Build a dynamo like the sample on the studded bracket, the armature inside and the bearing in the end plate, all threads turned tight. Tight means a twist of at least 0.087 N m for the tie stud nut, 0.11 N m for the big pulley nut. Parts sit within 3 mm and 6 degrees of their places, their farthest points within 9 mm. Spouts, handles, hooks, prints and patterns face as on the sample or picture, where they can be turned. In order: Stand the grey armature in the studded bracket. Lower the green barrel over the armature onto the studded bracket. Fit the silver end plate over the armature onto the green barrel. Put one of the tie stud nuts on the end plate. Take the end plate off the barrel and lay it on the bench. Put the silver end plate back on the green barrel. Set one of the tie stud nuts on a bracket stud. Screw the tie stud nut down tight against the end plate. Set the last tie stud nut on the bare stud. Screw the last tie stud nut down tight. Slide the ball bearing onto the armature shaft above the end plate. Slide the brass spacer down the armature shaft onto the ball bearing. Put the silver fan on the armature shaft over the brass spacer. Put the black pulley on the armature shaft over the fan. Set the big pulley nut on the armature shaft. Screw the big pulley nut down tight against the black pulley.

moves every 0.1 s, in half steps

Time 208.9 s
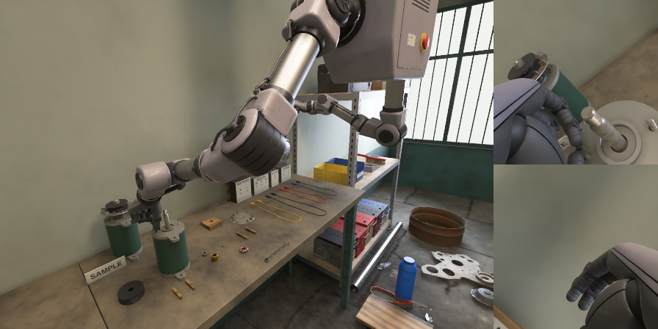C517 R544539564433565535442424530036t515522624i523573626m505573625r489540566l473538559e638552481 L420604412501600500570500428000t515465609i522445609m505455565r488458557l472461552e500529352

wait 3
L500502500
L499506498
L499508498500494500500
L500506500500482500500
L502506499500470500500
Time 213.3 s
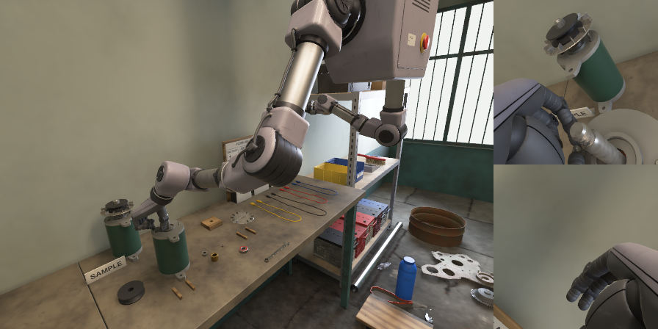C517 R544539564433565535442424530036t515522624i523573626m505573625r489540566l473538559e638552481 L421607412500600500596500474000t515465609i522445610m505456574r489460566l473462560e509538359

L498500501498526501500t500500499i500501499
L498502501500546500500t501495498i500502498m500500498r500500499l500500499
L499502503500566500500m500500497r500500498l500500498
L499500503500578500500t501493498i500504498m500500497r500500497l500500497
L498502501499582498500i500505498m500500497r500500497
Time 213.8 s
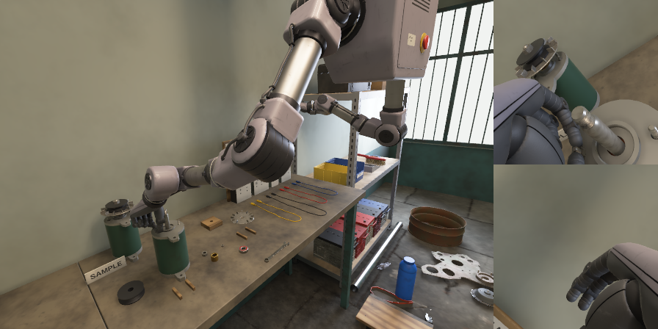C517 R544539564433565535442424530036t515522624i523573626m505573625r489540566l473538559e638552481 L420607412499600500576500435000t515465608i522446609m505456572r489460564l473462558e503532354

L498502501499584498500t501493497i499506497m500500497r500500497l500500498
L499502503500584500500t501492497m500500497l500500498
L501500502502574499500t501494498i500505498
L501500502502538499500t500498500i500501500m500500501r500500501l500500501
L500500500502492499500t500501500i500499500m500500502
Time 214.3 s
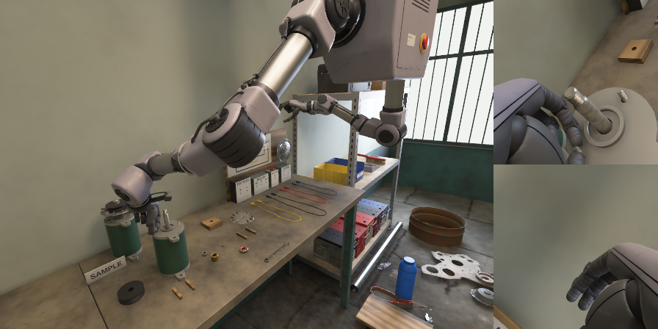C517 R543539564433565535443424530036t515522624i523573626m505573625r489540566l473538559e638552481 L420607413499600500525500403000t515465609i521446610m505456568r489460561l473462555e491526357

L501502497499452498500
L501502497499428498500t500502500
L502502499501418502500t500502500i500499500
L502500499501416502500t500503500i500497500
L502500499501416502500t500501500i500496500m500500501r500500501
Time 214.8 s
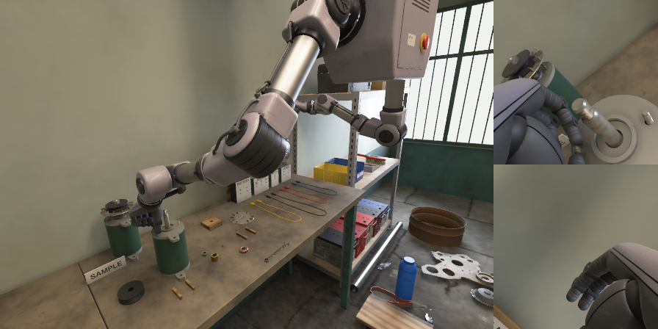C517 R544539564433565535442424530036t515522624i523573626m505573625r489540566l473538559e638552481 L420607412501600500574499433002t515467608i522444610m505456570r489460562l473462557e502531354

L502500499501418502500t500496500i500503500m500500504r500500504l500500503
L502500499499438503500t500493500
L500500500499460503500i499505500m500500503
Lt501499499i500501499
L499502498500502500500t502496497i500503497m500500499r500500499l500500499
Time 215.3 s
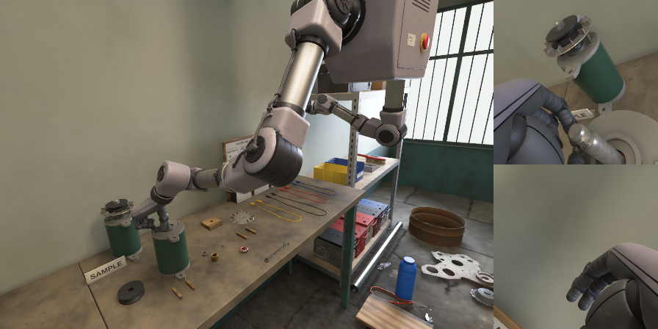C517 R544539564433565535442424530036t515522624i523573626m505573625r489540566l473538559e638552481 L420607412499600500596501473000t515465609i522446610m505456574r489460566l473462560e509538359

L498502501500526500500m500500497r500500497l500500498
L498500501500546500500t501495498i500504498l500500497
L498500501500566500500t501494498m500500497r500500497
L499500503499578498500t501493498i500505498m500500497r500499498l500500498
L498502501497584499500t501493497m500500497r500499498l500499498
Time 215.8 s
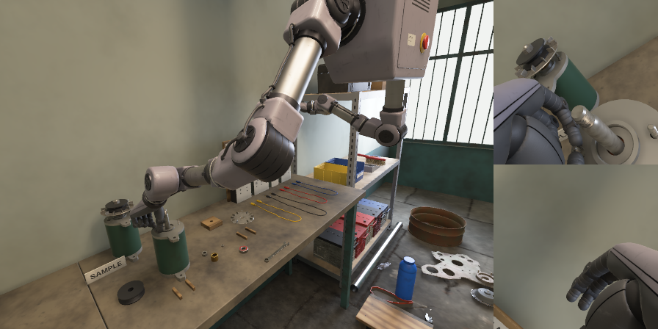C517 R544539564433565535442424530036t515522624i523573626m505573625r489540566l473538559e638552481 L420607412500600500576500435000t515465608i522445609m505456570r489460562l473462556e503532354

L499502503500584500500t501492497i499506497m500500497r500499498
L499502503500586500500
L499500503502576499500t501494498i500505498l500500499
L499500503502536499500t500498499i500502499m500500501l500501500
L500500500502490499500t500501500i500499500r500500501l500500501
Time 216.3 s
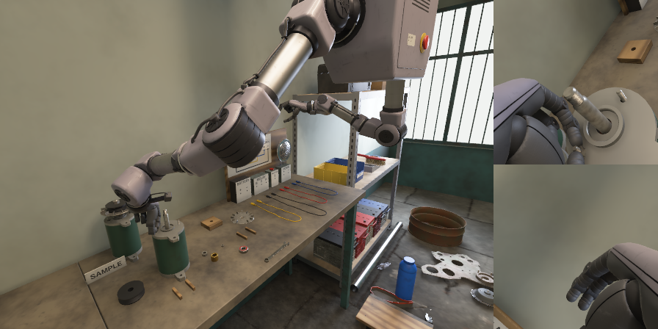C517 R544539564433565535442424530036t515522624i523573626m505573625r489540566l473538559e638552481 L420607413499600500525500403000t515465609i522446609m505456567r488459560l473461554e491526357

L501502497499450498500l500500501
L501502497499428498500t500502500i500498500
L502502499500418500500t500502500i500498500m500500501
L502500499501414502500t500502500i500496500r500501501
L502500499501414502500t500501500m500500503r500501503l500501502
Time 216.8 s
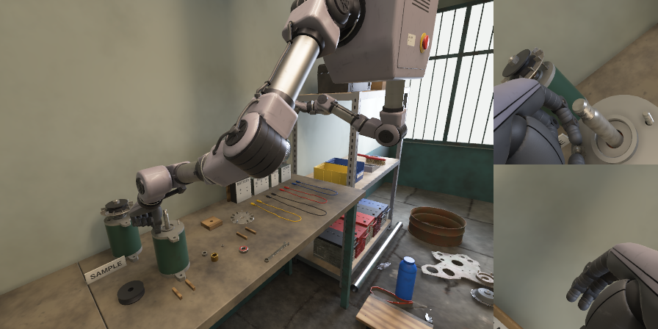C517 R544539564433565535442424530036t515522624i523573626m505573625r489540566l473538559e638552481 L420607412501600500575499434002t515467608i522442609m505456569r489459562l473461555e502531354

L502500499501422502500t501496500i500502500m500500505r500501505l500501504
L502500499499438503500t500494500i499505500
L502500499499458503500m500500503r500500502
Lt500501500i499505500
L497502499500502500500t501499499i500502499
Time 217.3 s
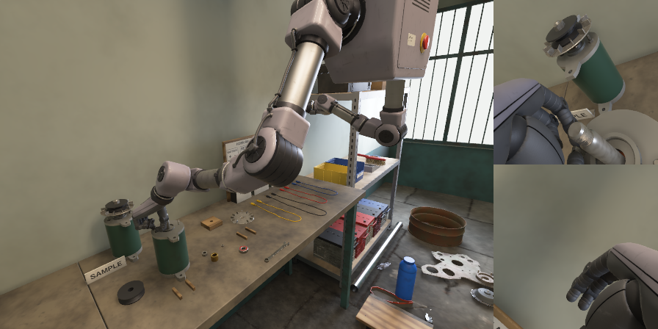C517 R544539564433565535442424530036t515522624i523573626m505573625r489540566l473538559e638552481 L421607412499600500596501473000t515464609i522445610m505456574r489460566l473462559e509538359

L498502501499526498500t502496497i500503497m500500498r500500498l500500499
L500502500497546499500t502493498i500503498m500500497r500500497l500500498
L498500501500564500500t501494498m500500497r500500497l500500497
L498500501500578500500t501493498i500505498m500500497r500500497
L498502501500584500500t501493497m500500497r500499498l500499498
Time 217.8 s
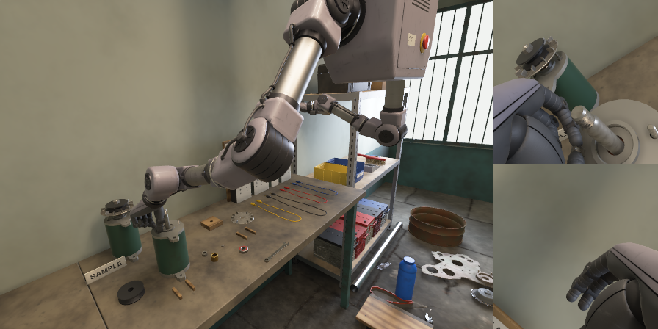C517 R544539564433565535442424530036t515522624i523573626m505573625r489540566l473538559e638552481 L420607412500600500576500435000t515464608i522445610m505456571r489460563l473462557e503532354

L499502503499584498500t501492497i499506497m500500497r500499498l500499498
L499502503499586498500
L499500503502576499500t501494498i500505498r500500499
L499500503503536501500t500498499i500502499m500500501r500501500l500500501
L500502500500490500500t500501500i500499500r500500501
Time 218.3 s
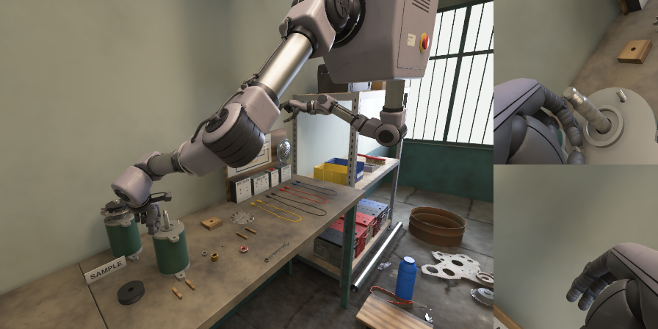C517 R544539564433565535442424530036t515522624i523573626m505573625r489540566l473538559e638552481 L420607413499600500525500403000t515465609i522446610m505456568r489459561l473461555e491526357

L501502497499450498500r500500501
L501502497499426498500t500502500i500498500
L502500499500426500500t500502500i500498500
L503500501501452502500t500503500i500497500
Lt500501500i500497500m500500502r500500502l500501502
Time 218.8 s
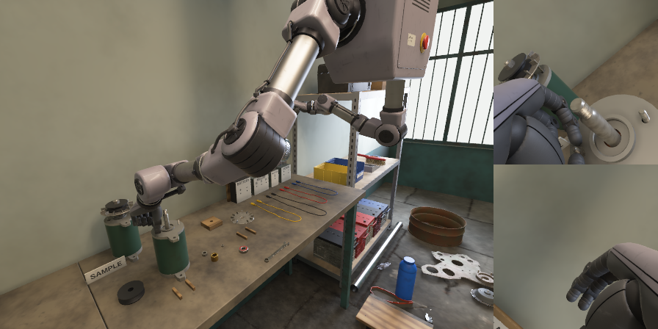C517 R544539564433565535442424530036t515522624i523573626m505573625r489540566l473538559e638552481 L420607413500600500567499426002t515467608i522443610m505456569r489459562l473461556e500530354

L497500499501496502500m500500504r500501503l500501503
Lm500500504r500501503
L500500500i500499500m500500503r500500502l500500502
L500500500500492500500
L501500497500462500500r500500501
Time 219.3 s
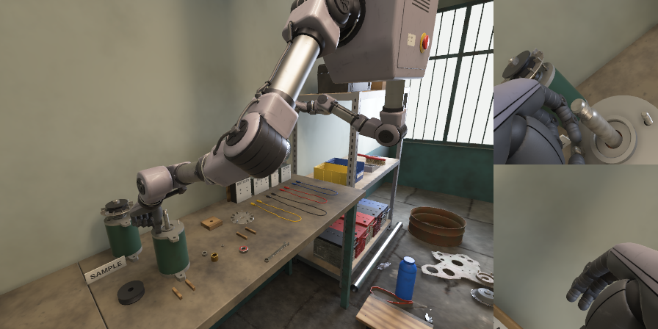C517 R544539564433565535442424530036t515522624i523573626m505573625r489540566l473538559e638552481 L420607412500600500570500429004t515467608i522440610m505457574r489460565l473462559e501531354

L503502498500432500500
L504502500500424500500t501497500i500502500
L502500499500436500500t500495500i499505500
L499498498498460501500
L499500498498484501500t500501500i500505500
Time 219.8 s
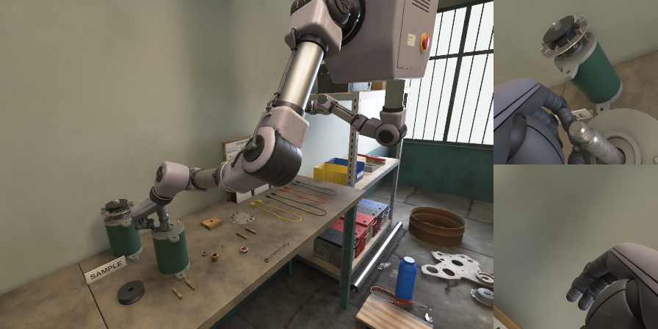C517 R544539564433565535442424530036t515522624i523573626m505573625r489540566l473538559e638552481 L421607412500600500596500473000t515464609i522444610m505457574r489460566l473462559e509538359

L498502501500506500500i499505500
L498502501500530500500t501500499i500501499
L500502500500550500500t501495498i500502498m500500499r500500499l500500499
L501502502500568500500t501494498m500500498r500499498l500500498
L501502502500578500500i500504498m500500497r500500497l500500497
